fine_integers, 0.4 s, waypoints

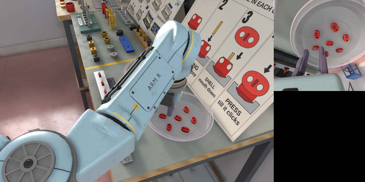R 690 -6 29, 0 1 -100, 77 -64 -1, 29. Base. Camera 499 -358 445, 22 72 -66, 95 -31 -2
69041,-616,2861,-28360,-13338,-19,2900,0,0,0

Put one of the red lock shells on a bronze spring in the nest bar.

69044,-650,1521,-28368,-13339,-33,2900,1,-22,0
